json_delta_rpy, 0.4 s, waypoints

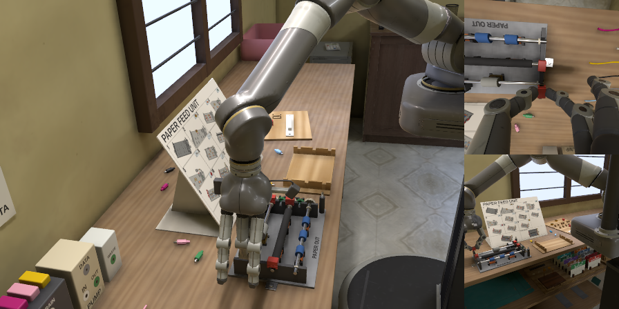R 418 590 86, -1 3 -100, -11 99 3, 11, tips 0 -18 175, 30 95 176, 0 16 178, -30 98 175. Base. Camera 146 1275 686, 35 -81 -46, -93 -37 -6

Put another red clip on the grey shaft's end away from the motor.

{"arm": {"position": {"x": -0.6, "y": -1.1, "z": -4.3}, "rotation": {"roll": 0.3, "pitch": -0.1, "yaw": -0.1}, "grip": 0.00, "thumb": {"thumb_x": 0.0, "thumb_y": 8.9, "thumb_z": -3.5}, "index": {"index_x": 0.0, "index_y": -0.1, "index_z": 0.2}, "middle": {"middle_x": 0.0, "middle_y": -14.7, "middle_z": -5.8}, "ring": {"ring_x": 0.0, "ring_y": -0.3, "ring_z": 0.1}}, "base": {"forward": 0.1, "left": 0.0, "turn_left": 0.0}}
